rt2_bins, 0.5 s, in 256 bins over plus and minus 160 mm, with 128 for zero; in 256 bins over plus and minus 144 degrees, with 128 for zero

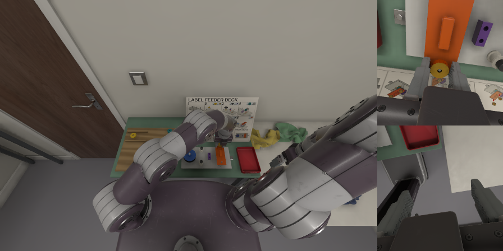R 216 -407 1110, 0 0 -100, 0 -100 0, 94. L 407 -189 926, 0 0 -100, 3 100 0, 32. Base. Head 0 55. Camera 14 -3 1694, 57 0 -82, 0 -100 0

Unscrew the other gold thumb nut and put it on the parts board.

0 128 128 128 128 128 128 0 128 128 128 128 128 111 254 128 128 128 128 128
